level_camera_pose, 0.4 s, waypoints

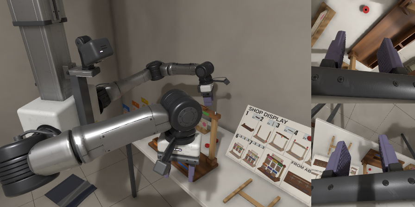R 43 392 417, -1 100 0, -96 0 27, 48. L 264 513 1061, 18 98 -7, -36 0 -93, 54. Camera 801, -2 44 90, 100 4 0
R511598354499600500404500527048 L566628515518598493464500407054

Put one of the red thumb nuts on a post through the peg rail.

L574664523532594487461500408042
